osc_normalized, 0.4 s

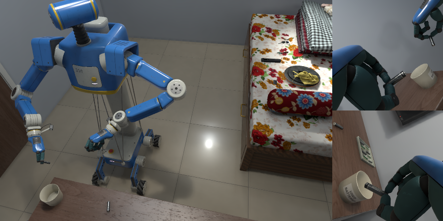R 592 -89 418, 51 1 -86, 60 70 37, 0, tips 18 36 106, 19 56 108, 6 45 63. L 489 149 437, 53 -32 -79, -68 40 -62, 0, tips 18 -35 106, 19 -55 108, 7 -44 63. Base. Camera 1022 736 1429, -65 -21 -73, -24 97 -6

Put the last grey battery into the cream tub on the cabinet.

[0.380, 0.233, -0.088, -0.410, 0.003, 0.114, 1.00, 0.000, 0.000, 0.000, 0.000, 0.000, 0.000, 0.000, 0.000, 0.000, 0.001, 0.002, -0.001, 0.000, 0.000, 0.000, 1.00, 0.000, 0.000, 0.000, 0.000, 0.000, 0.000, 0.000, 0.000, 0.000, 0.000, 0.000, 0.000]
